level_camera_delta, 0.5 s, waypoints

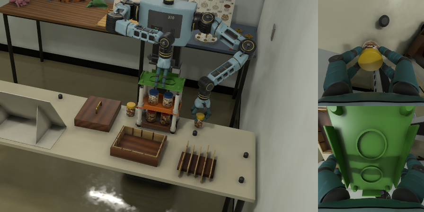R 104 949 1638, 0 100 0, 22 0 98, 112, tips 19 -77 124, 19 79 123, -19 79 123, -19 -78 123. L 337 1181 1640, 0 100 0, -100 0 -7, 33, tips 19 24 130, 19 -26 131, -19 -25 131, -19 24 131. Base. Camera 1247, 5 56 82, 100 -9 0

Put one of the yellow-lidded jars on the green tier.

R500499500t500529509i500464510m501457511r500529509 L500401500500488500485t499478492i500535484m500534484r500467484 B500500500
